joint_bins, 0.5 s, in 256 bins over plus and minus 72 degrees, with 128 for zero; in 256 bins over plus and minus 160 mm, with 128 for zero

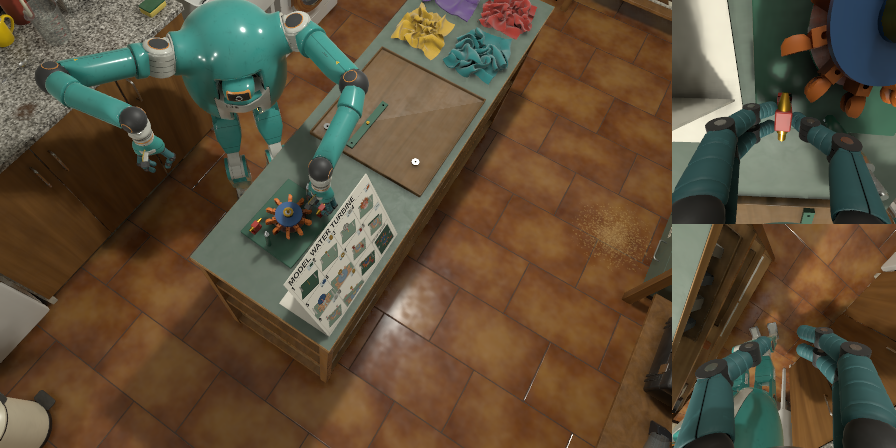R joints 119 98 -86 123 -69 89 -30, 387 -312 175, 1 0 -100, -18 -98 0, 28, tips 0 -23 145, 12 22 147, -12 22 147. L joints 110 47 -92 67 -76 79 -100, 612 163 58, 2 1 -100, -78 -63 -2, 13, tips 0 14 145, 12 -15 147, -12 -16 146. Torso joints 441. Base. Camera 1327 -32 1520, -40 14 -91, 28 96 2

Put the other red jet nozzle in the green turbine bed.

128 128 128 128 128 128 128 58 128 128 128 128 128 128 128 128 128 130 129 129 128 129 130 128 48 128 143 133 128 115 132 128 117 131 128 128 128 128
